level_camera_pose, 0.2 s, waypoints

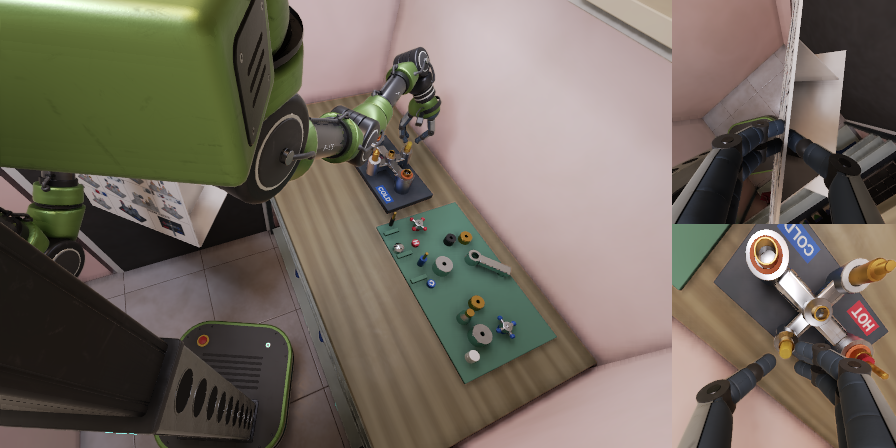R 302 676 809, -2 100 0, -97 -2 25, 19, tips 0 -17 146, 12 20 148, -12 18 147. L -517 599 606, -29 96 -2, 37 13 92, 0, tips 0 7 144, 12 -6 146, -12 -7 146. Base. Camera 1671, 7 82 56, 100 -8 0
R575669452498600500403498525019t500500500i500500500m500500500 L371650401471596498537513592000t500500500i500500500m500500500 B500500500

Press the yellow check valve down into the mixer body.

R570666453500600500403500525017i500497499m500499500 L371649401471596498537513592000t500475485i500524486m500522488
